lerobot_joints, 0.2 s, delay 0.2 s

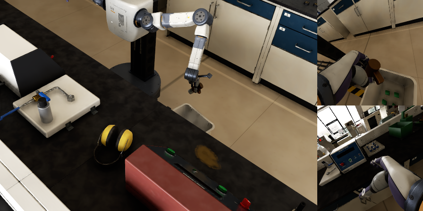R joints 128 44 -60 137 -94 100 -27, 368 -75 1044, 51 69 -52, 79 -61 -3, 96, tips 15 -12 123, 21 106 124, 4 106 125, -13 107 122, -28 104 102. L joints 40 120 -92 106 -74 79 15, 41 610 577, -11 14 -98, 83 56 -1, 33, tips 11 -21 124, 22 -68 125, 4 -71 126, -14 -67 122, -28 -88 110. Torso joints 387. Camera 1430 1414 1939, -56 -44 -70, -66 75 6
{"right_j1.pos": 128.5, "right_j2.pos": 44.3, "right_j3.pos": -60.5, "right_j4.pos": 136.7, "right_j5.pos": -94.1, "right_j6.pos": 99.9, "right_j7.pos": -26.5, "right_grip.pos": 100, "right_thumb_x.pos": 14.9, "right_thumb_y.pos": -12.0, "right_thumb_z.pos": 123.1, "right_index_x.pos": 21.1, "right_index_y.pos": 105.6, "right_index_z.pos": 124.2, "right_middle_x.pos": 3.9, "right_middle_y.pos": 106.3, "right_middle_z.pos": 125.3, "right_ring_x.pos": -12.5, "right_ring_y.pos": 106.7, "right_ring_z.pos": 121.6, "right_little_x.pos": -28.1, "right_little_y.pos": 104.4, "right_little_z.pos": 102.2, "left_j1.pos": 40.1, "left_j2.pos": 120.4, "left_j3.pos": -92.2, "left_j4.pos": 105.7, "left_j5.pos": -74.4, "left_j6.pos": 79.0, "left_j7.pos": 14.9, "left_grip.pos": 34, "left_thumb_x.pos": 11.1, "left_thumb_y.pos": -21.3, "left_thumb_z.pos": 124.0, "left_index_x.pos": 22.0, "left_index_y.pos": -68.2, "left_index_z.pos": 125.4, "left_middle_x.pos": 4.0, "left_middle_y.pos": -70.7, "left_middle_z.pos": 125.9, "left_ring_x.pos": -13.5, "left_ring_y.pos": -67.2, "left_ring_z.pos": 121.5, "left_little_x.pos": -27.6, "left_little_y.pos": -88.0, "left_little_z.pos": 109.6, "t1.pos": 387.5}

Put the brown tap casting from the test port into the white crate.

{"right_j1.pos": 128.6, "right_j2.pos": 44.3, "right_j3.pos": -60.5, "right_j4.pos": 136.3, "right_j5.pos": -94.1, "right_j6.pos": 99.9, "right_j7.pos": -26.8, "right_grip.pos": 100, "right_thumb_x.pos": 14.9, "right_thumb_y.pos": -12.0, "right_thumb_z.pos": 123.1, "right_index_x.pos": 21.1, "right_index_y.pos": 105.6, "right_index_z.pos": 124.3, "right_middle_x.pos": 3.9, "right_middle_y.pos": 106.3, "right_middle_z.pos": 125.3, "right_ring_x.pos": -12.6, "right_ring_y.pos": 106.7, "right_ring_z.pos": 121.6, "right_little_x.pos": -28.1, "right_little_y.pos": 104.3, "right_little_z.pos": 102.2, "left_j1.pos": 40.2, "left_j2.pos": 120.7, "left_j3.pos": -92.1, "left_j4.pos": 105.9, "left_j5.pos": -74.4, "left_j6.pos": 79.2, "left_j7.pos": 14.8, "left_grip.pos": 18, "left_thumb_x.pos": 11.1, "left_thumb_y.pos": -37.1, "left_thumb_z.pos": 120.7, "left_index_x.pos": 21.4, "left_index_y.pos": -60.7, "left_index_z.pos": 123.4, "left_middle_x.pos": 4.5, "left_middle_y.pos": -65.4, "left_middle_z.pos": 124.4, "left_ring_x.pos": -13.6, "left_ring_y.pos": -66.1, "left_ring_z.pos": 121.4, "left_little_x.pos": -27.7, "left_little_y.pos": -89.2, "left_little_z.pos": 109.1, "t1.pos": 348.1}
